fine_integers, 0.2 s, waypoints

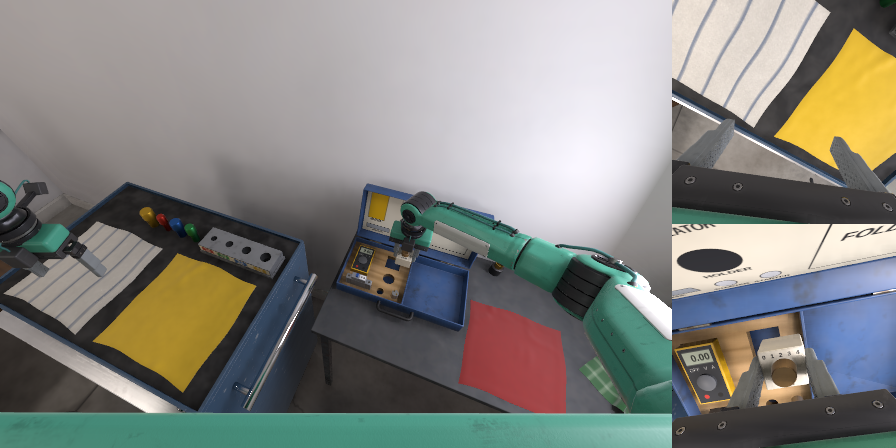R 641 -212 87, 0 -1 -100, -36 -93 1, 45. L 441 545 322, 0 0 -100, 0 -100 0, 110. Base. Head 0 49. Camera 133 2 828, 65 0 -76, 0 -100 0
64107,-21233,8702,30758,-5739,81,4490,44116,54496,32153,31406,9,-46,11000,0,0,0,16,8601

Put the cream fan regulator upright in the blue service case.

65113,-18919,7111,30780,-5732,151,3498,44106,54484,32150,31411,9,-20,11000,-2,-1,-2,38,8587
